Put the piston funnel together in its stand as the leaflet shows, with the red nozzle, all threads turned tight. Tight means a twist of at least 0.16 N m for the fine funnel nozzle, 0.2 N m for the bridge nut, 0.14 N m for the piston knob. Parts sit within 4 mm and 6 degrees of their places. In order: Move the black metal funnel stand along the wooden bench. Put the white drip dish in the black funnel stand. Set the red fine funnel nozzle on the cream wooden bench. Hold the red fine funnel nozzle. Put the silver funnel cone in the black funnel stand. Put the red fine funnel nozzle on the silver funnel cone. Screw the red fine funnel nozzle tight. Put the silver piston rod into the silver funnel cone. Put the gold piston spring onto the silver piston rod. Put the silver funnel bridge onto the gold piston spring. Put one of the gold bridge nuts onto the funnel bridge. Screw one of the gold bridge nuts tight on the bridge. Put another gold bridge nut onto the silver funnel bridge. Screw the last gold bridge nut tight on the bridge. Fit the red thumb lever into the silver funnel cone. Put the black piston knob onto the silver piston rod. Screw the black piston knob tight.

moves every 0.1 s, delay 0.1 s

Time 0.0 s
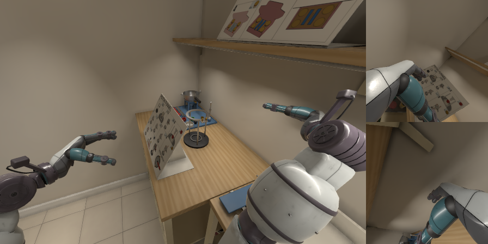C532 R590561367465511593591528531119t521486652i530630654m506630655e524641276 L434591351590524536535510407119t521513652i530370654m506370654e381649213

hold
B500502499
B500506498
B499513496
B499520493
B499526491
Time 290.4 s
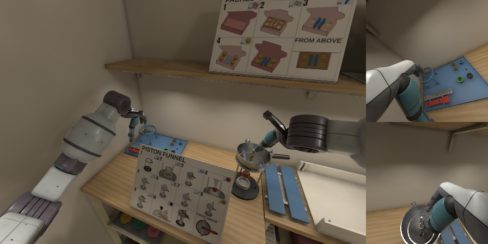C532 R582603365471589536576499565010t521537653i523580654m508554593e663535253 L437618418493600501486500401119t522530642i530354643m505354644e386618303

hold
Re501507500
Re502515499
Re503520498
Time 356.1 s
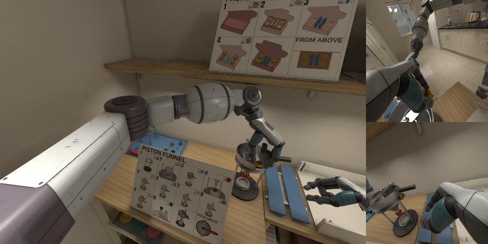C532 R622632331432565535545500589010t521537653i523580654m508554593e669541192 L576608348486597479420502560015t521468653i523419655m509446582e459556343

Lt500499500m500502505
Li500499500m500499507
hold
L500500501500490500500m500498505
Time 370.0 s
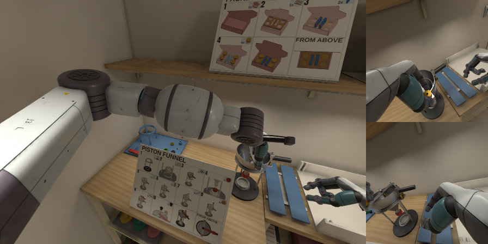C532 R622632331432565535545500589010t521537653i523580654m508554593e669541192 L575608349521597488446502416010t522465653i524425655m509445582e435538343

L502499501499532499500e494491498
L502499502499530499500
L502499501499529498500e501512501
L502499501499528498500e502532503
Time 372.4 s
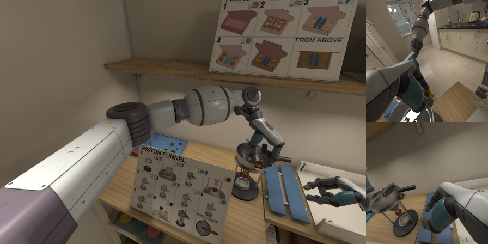C532 R622632331432565535545500589010t521537653i523580654m508554593e669541192 L576608348486597479420502560011t522466653i524423655m509445583e460561343

Lt500501500i500499500
Lt500502500i500498500
hold
Lt500501500i499497500m500500502
Lt500499500i499497500m500501506
Lt500498500m499501507
Lm499500506
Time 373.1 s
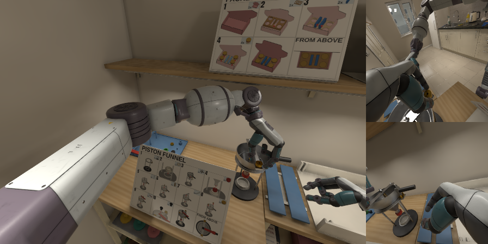C532 R622632331432565535545500589010t521537653i523580654m508554593e669541192 L576608348486597479420502560015t522468653i523419655m509446585e460561343

L500500500500499500500
L499500501500487500500m500500503
L499500502500473500500m500500502e465495503
L497500503500463500500
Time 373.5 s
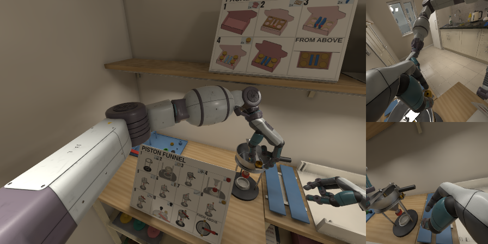C532 R621633331432565535545500589010t521537653i523580654m508554593e668541192 L576608348487597478417502555015t522467653i523418655m508446591e457561343

L496498502500458500500
L496499500500458499500t500499500e453474500
L498499499500463499500e463467499
L499499500501467499500
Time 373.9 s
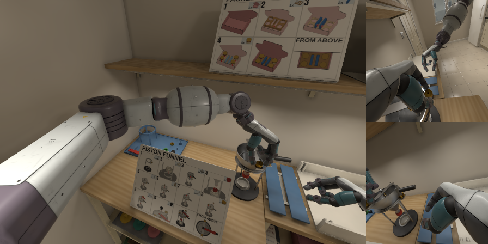C532 R622632331432565535545500589010t521537653i523580654m508554593e669541192 L576608349500597474400500503014t522466653i523418655m508446592e440555344

L499501500500469499500
L498500500500470499500
L498500499500471500500e493476497
L498500499501471500500
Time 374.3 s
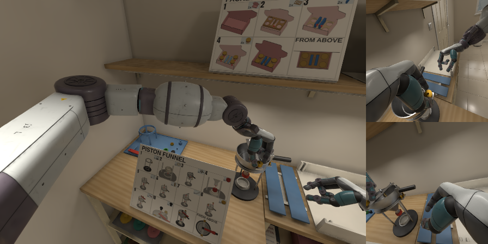C532 R622632331432565535545500589010t521537653i523580654m508554593e669541192 L575608349511597477408501460014t521466653i523418655m508446592e432540343

L498501498501469501500
L499500499501467501500
L499499499501466501500
L499500499501461501500e524500503
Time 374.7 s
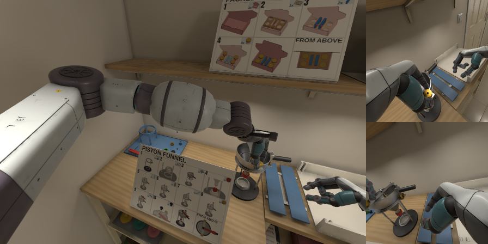C532 R622632331432565535545500589010t521537653i523580654m508554593e669541192 L575608349520597484434501425014t521466653i523418655m508446592e432536343

L500500498501456501500
L500501497501451501500e550497501
L501500497501449502500
L502499497502452503500e562499497
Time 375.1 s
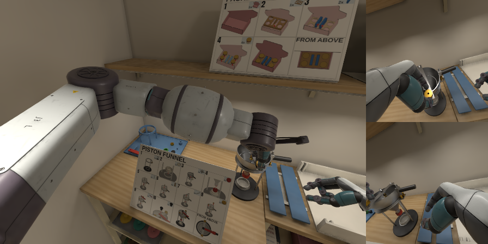C532 R622632331432565535545500589010t521537653i523580654m508554593e669541192 L575608349527596497487500401014t521467653i523418655m508446592e445536343

L502501497501457503500
L501501499501470503500
L499500500501486502500e521500497
Lt501498500
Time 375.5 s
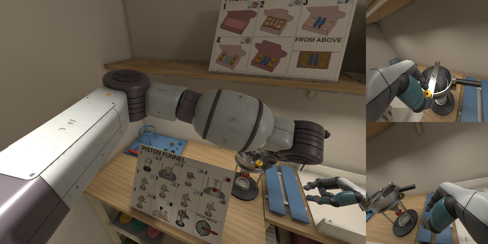C532 R621632331432565535545500589010t521537653i523580654m508554593e668541192 L575608348523597512544501410014t521467653i523418655m508446592e464538342

hold
Lt501498499
Lt500498499
hold
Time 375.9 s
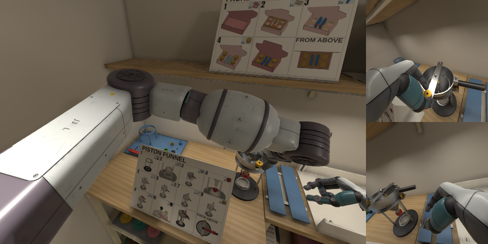C532 R622632331432565535545500589010t521537653i523580654m508554593e669541192 L575608348522597514547502412014t522466654i523418655m508446592e466538342

L501500501
hold
Lt500498500
hold
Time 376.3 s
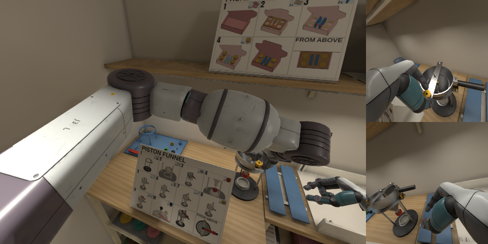C532 R622632331432565535545500589010t521537653i523580654m508554593e669541192 L575608349522597514546502411014t521466653i523418655m508446592e466538342

hold
L499501500t500499500i500503500m500500501
Lt500500499i501506500
Lt500501500
L499500500i501506500
Li500506500
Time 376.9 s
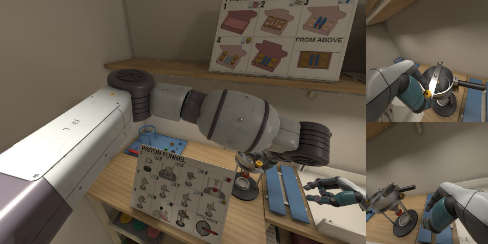C532 R622632331432565535545500589010t521537653i523580654m508554593e669541192 L575608348522597514546502411012t521467653i524423655m508446593e466538342

L500500500500501500500t500498500i500502500
L500500500500509500500t500494499i500504498m500500498
L500500500500518500500t501493499i501504498m500501496
L499499502500526500500t500492499i501507498e468494503
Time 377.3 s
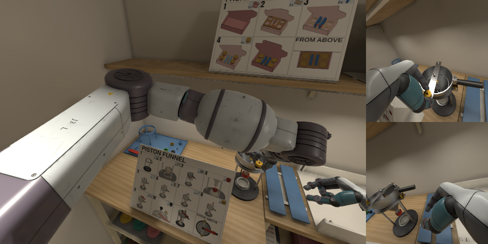C532 R621632331432565535545500589010t521537653i523580654m508554593e668541192 L574608348522597512539502408011t522466653i524425655m508446592e464537342

L499499502499531499500m500500496
L499499502499534499500m500500496e458496502
L500500502500534498500i501507498m500500496
L501499502500534498500m500500496e460500500
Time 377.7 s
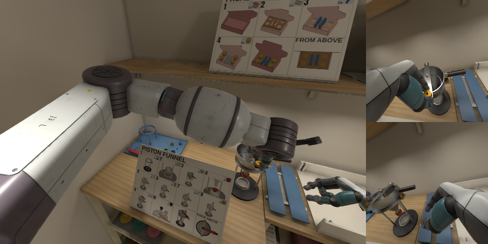C532 R622632331432565535545500589010t521537653i523580654m508554593e669541192 L575608349524597501497502400009t522465654i524425655m509446587e451536343

L501500502499534498500
L501499502499534499500m500500497e467501498
L501499502499534498500m500499497
L501499502499534498500e478498498
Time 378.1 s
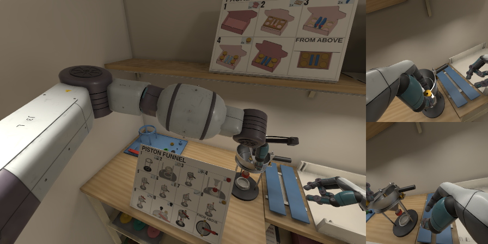C532 R622632331432565535545500589010t521537653i523580654m508554593e669541192 L575608349521597490452501412009t522465654i524425655m509446583e438536343

L501500501499534498500
L501499501500532499500e493493498
L502499502499529498500e498497499
L502498502499528498500
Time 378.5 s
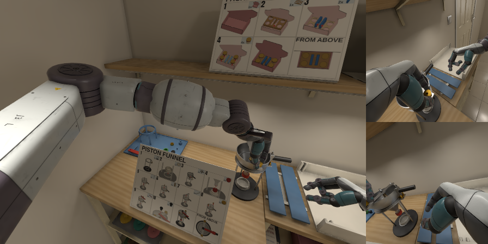C532 R622632331432565535545500589010t521537653i523580654m508554593e669541192 L575608349515597481418501443010t522465654i524425655m509445581e432534342

L502499501499528498500e501532504
L502498501500529499500
L502499501499530499500
L502499500499532500500
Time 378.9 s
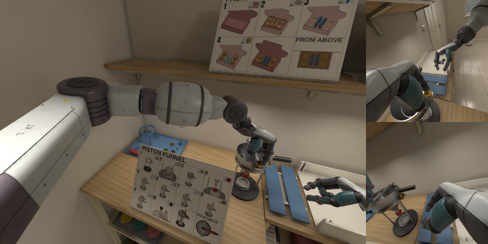C532 R622632330432565535545500589010t521537653i523580654m508554593e669541192 L575608348507597477402502480010t522465654i524425655m509445581e433543343

L503500500499534500500
L503500499499534500500
L502500499499534500500e539518499
L502499499500533500500
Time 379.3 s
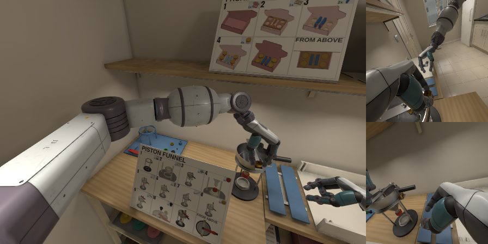C532 R622632330432565535545500589010t521537653i523580654m508554593e669541192 L576608348495597475403502526010t522465654i524425655m509445581e443557344

L502499499500529500500
L502500499500523501500
L501499500500513501500t498494498
hold
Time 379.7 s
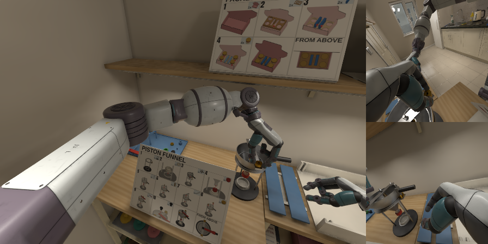C532 R622632331432565535545500589010t521537653i523580654m508554593e669541192 L576608348487597479419502559010t522465654i524425655m509445581e457561343

hold
Lt498495499
Lt500497499i501504499
L501500500t500499500i500501500
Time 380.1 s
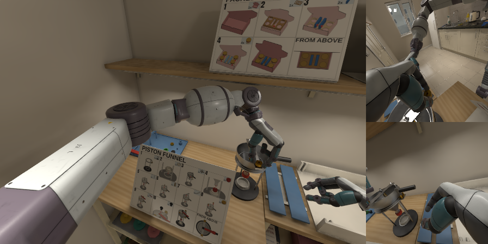C532 R622632331432565535545500589010t521537653i523580654m508554593e669541192 L576608348486597479420502560010t521465653i524425655m509445581e459561343

Lt501500500i500499500
Lt500501500
Li500499500
Lt500501500i500499500
Lt500503500i499497500
hold
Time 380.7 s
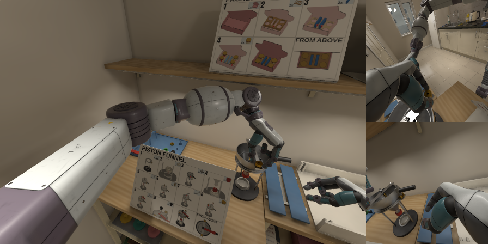C532 R622632331432565535545500589010t521537653i523580654m508554593e669541192 L576608348486597479420502560013t521467653i524423655m509445581e460561343

Lt500501500i499496500m500500503
Lt500499500m500499505
Lt500498500m500500505
Lt500497500m500499505
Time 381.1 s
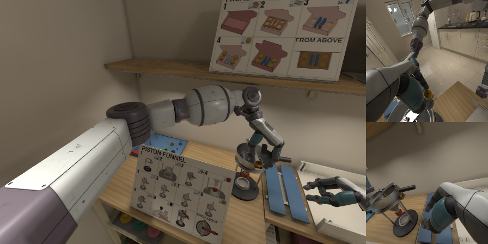C532 R622632331432565535545500589010t521537653i523580654m508554593e669541192 L576608348486597479420502560016t521468653i523418655m509445585e460561343

L500500500500496500500t500498500m500500503e494496501
L499500501500483500500m500500503e478494502
L498499502500470500500m500500503
L496500502500461500500e450488503
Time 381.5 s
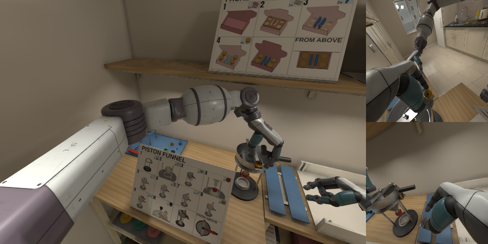C532 R621633331432565535545500589010t521537653i523580654m508554593e668541192 L576608349489597477412501548015t521467653i523418655m509445589e456560343

L496501501500457500500m500500502e450479502
L497500501500459499500t500498500m500501502e457472500
L498498500500464498500t500499500
L499500499500468499500
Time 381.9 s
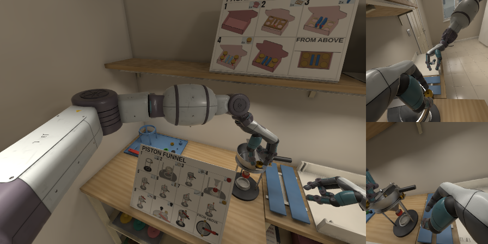C532 R622632331432565535545500589010t521537653i523580654m508554593e669541192 L576608349502597475400501493014t521466653i523418655m509446592e439552344

L499500499500470499500e486458496
L499499499501471499500e492464496
L498500499501472500500
L498501499500472500500t501499499
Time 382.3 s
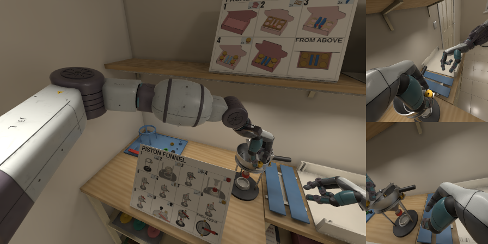C532 R622632331432565535545500589010t521537653i523580654m508554593e669541192 L575608349513597478412502453014t521466654i523418655m509446592e432537343

L498500500500470501500
L499500499501468501500t501500500
L499501499501466501500
L499501498501461501500
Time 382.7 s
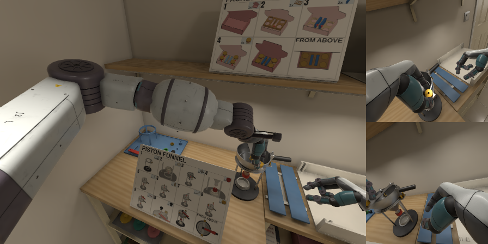C532 R622632331432565535545500589010t521537653i523580654m508554593e669541192 L575608349521597485439501420014t521466653i523418655m509446592e433532342

L499501498501455501500e537500502
L500500497501451501500
L501500497501449502500t500499500e560498499
L502501497501452503500
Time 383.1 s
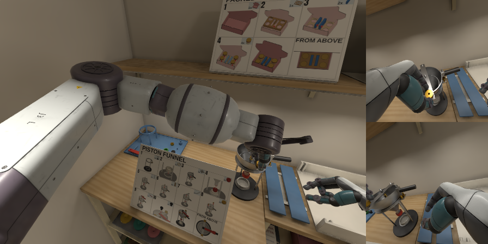C532 R622632331432565535545500589010t521537653i523580654m508554593e669541193 L575608349527596500498501400015t521467654i523418655m509446592e445533343

L502500498501458503500e556503495
L501500499501472503500t501497499
hold
hold
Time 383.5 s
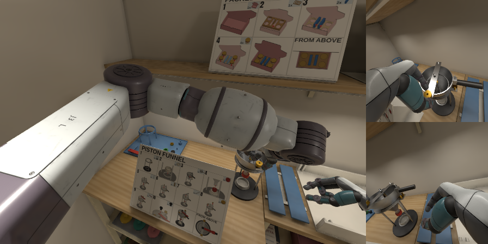C532 R621633331432565535545500589010t521537653i523580654m508554593e668541193 L574608349523597513546501411015t520467653i523418655m509446592e464535342

L498500501500499501500
hold
Lt501497500
Lt501499500i501503500
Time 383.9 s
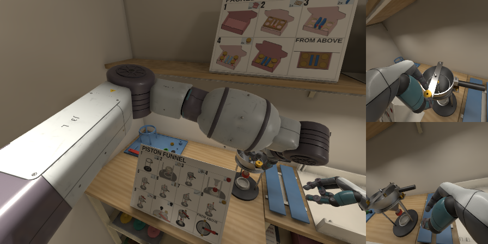C532 R622632331432565535545500589010t521537653i523580654m508554593e669541192 L575608349522597513547502412014t521467653i523418655m509446592e467535341

Lt501500500i501506499
L500500500t500501500i501507500
Li501506500
Lt500499500i500501500
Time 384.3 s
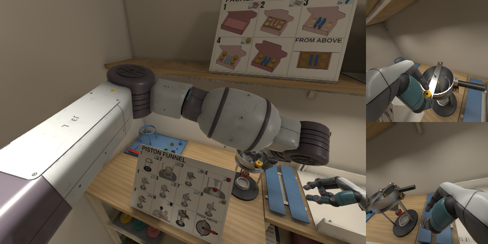C532 R622633331432565535545500589010t521537653i523580654m508554593e669541192 L575608349521597513547502412012t522467653i524423655m509446592e467535341

Lt500495499i500503498m500500499
Lt500494499m500500496
L500500499500507500500t500494499i500504499
L500500500500516500500m500500496
L499500502500525500500i501506499m500500496e470493503
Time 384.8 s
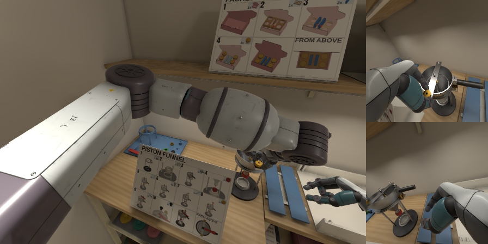C532 R622633331432565535545500589010t521537653i523580654m508554593e669541192 L575608348522597512541502409010t522465653i523423655m509446589e466535342

L498500502500530499500t500495499i501507498m500500496
L498499502500533499500t500494499i501507498m500500496e458496503
L499500502499534499500t499493499i501507498m500500496
L500499503499534499500t499492498i501508498m500500496e459501501
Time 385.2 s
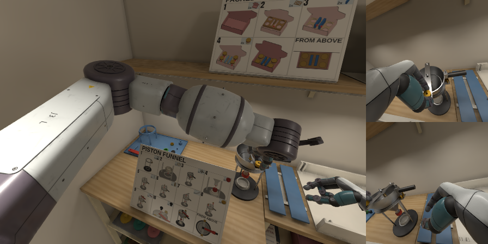C532 R622633331432565535545500589010t521537653i523580654m508554593e669541192 L575608349524597502501502400010t523465653i524425655m509446584e453533343

L500499503499534498500t499491498i501509498m500500497
L500499503500534498500m500499497e465501499
L500499503500534498500
L500499503499534498500e477499498
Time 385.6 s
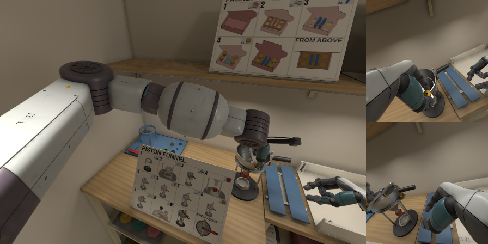C532 R622632331432565535545500589010t521537653i523580654m508554593e669541192 L575608349522597491455502411010t522465653i524425655m509445580e439533343

L501500502499533499500
L501499503499531499500e492490497
L501499503499529498500
L501499503499528498500
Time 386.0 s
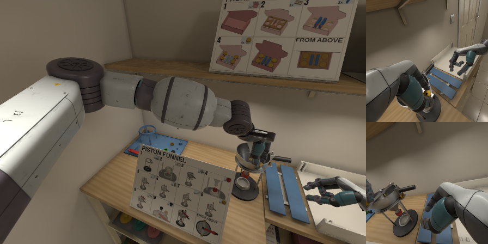C532 R622632331432565535545500589010t521537653i523580654m508554593e669541192 L575608348515597481420501440010t522465653i524425655m509444579e433531342

L502500502499527498500e498532504
L502499503500527499500e500550505
L502499502500529499500
L502501501499531500500
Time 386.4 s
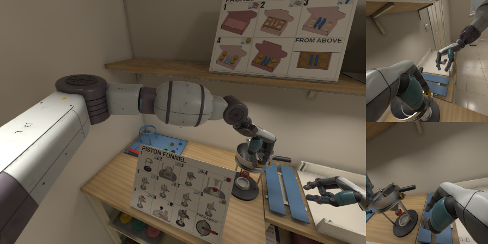C532 R622632331432565535545500589010t521537653i523580654m508554593e669541192 L576608349508597477403502474010t523465653i524425655m509444579e433541343

L503499502499533499500
L503500501499534500500
L502500500499534500500
L503500500500534500500
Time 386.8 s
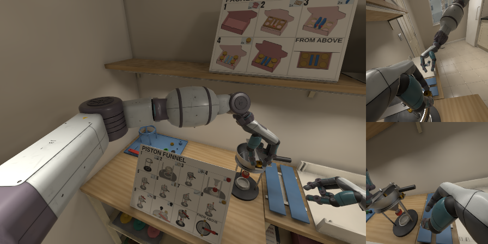C532 R622632331432565535545500589010t521537653i523580654m508554593e669541192 L576608348497597475402502520010t523465653i524425655m509445579e441557344

L503500500499531500500e541507498
L502500500500527500500
L502499501500518500500
L501500501500509501500
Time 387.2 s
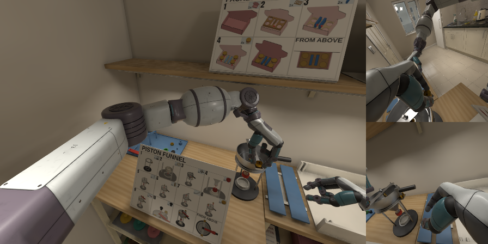C532 R622632331432565535545500589010t521537653i523580654m508554593e669541192 L576608348488597479418502557010t523465653i524425655m509445579e456562343

hold
hold
Lt498492498
Lt499496499i501504499
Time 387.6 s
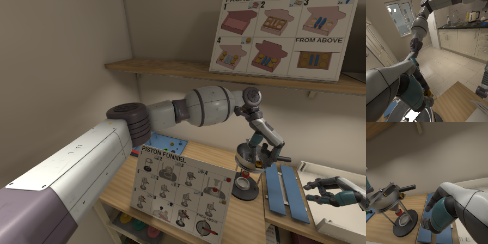C532 R622632331432565535545500589010t521537653i523580654m508554593e669541192 L576608348486597479420502560010t523465653i524425655m509445579e460562343

Lt500501500i500499500
hold
Lt500501500
Lt500501500i500499500
Lt500502500i500498500
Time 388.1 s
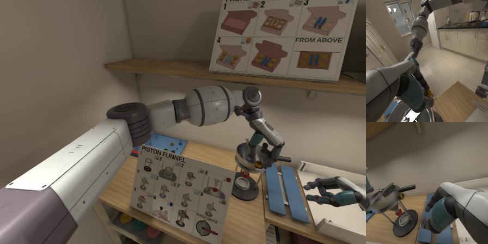C532 R622632331432565535545500589010t521537653i523580654m508554593e669541192 L576608348486597479420502560013t523467653i524422655m509444579e460562343

Lt500503500i499497500
hold
Lt499500500i499497500m500502504
Lt499498500m500500505
Lt499497500m500503507
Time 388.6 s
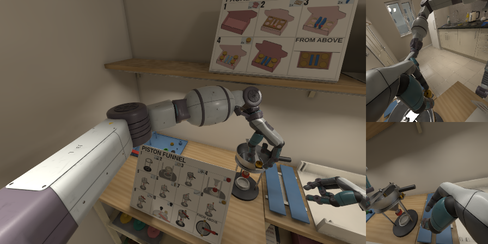C532 R622632331432565535545500589010t521537653i523580654m508554593e669541192 L576608348486597479420502560016t523469653i523419655m509446581e460562343

Lm500500508
L500500501500490500500
L500500502500476500500t499499500m500498505e468496503
L498500503500464500500m500500503
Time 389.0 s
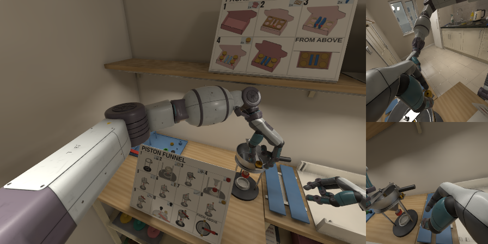C532 R621633331432565535545500589010t521537653i523580654m508554593e668541192 L576608348488597478415501553014t522467654i523418655m509446590e458562343

L497499502500458500500i500500499m500500502e448483502
L496499500500457499500
L497498499500462498500
L499499499500466498500e472467498
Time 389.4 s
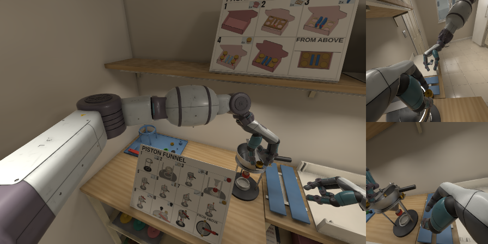C532 R622632330432565535545500589010t521537653i523580654m508554593e669541192 L576608349501597475400500499014t521466654i523418655m509446592e441555344

L499500500500468499500
L498500500500470500500
L498500499500471500500e493476497
L499500499501471500500
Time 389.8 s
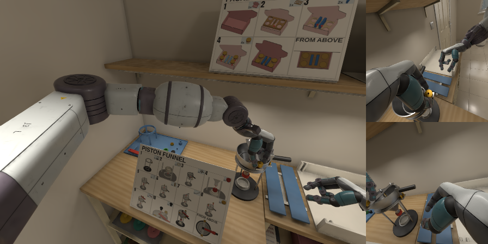C532 R622632331432565535545500589010t521537653i523580654m508554593e669541192 L576608349512597477410501457014t521467654i523418654m509446592e432541343

L499500499501470500500t501499499
L499500498501468500500
L499500499501466500500
L499500499501462501500t501499500
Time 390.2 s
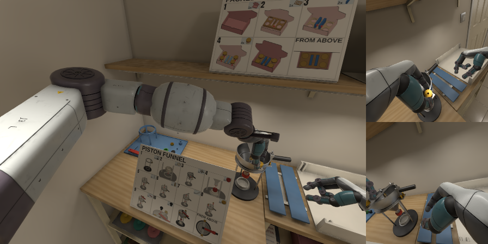C532 R622633331432565535545500589010t521537653i523580654m508554593e669541192 L575608349521597484436501423014t521466653i523418654m509446592e432537343

L499500498501457501500e535498503
L500500497501452501500t501498500
L502500497501449502500e559496500
L502500497501451502500
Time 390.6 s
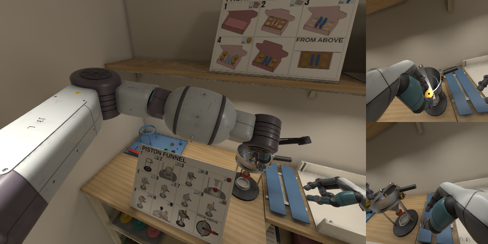C532 R622632330432565534545500589010t521537653i523580654m508554593e669541192 L575608349527596499493501400015t521467653i523418654m509446592e443537343

L502499498501456503500t502497500e558501495
L501501498501467503500t502496500
L500500500501482502500
hold
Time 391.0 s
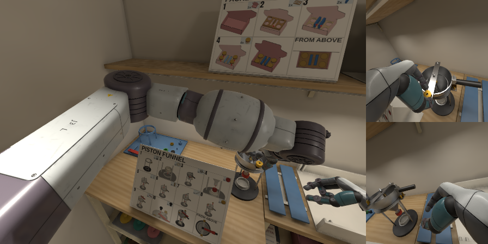C532 R621632331432565535545500589010t521537653i523580654m508554593e668541192 L575608348523596513545501411014t522466653i523418654m509446592e463539342

L498500501
hold
hold
hold
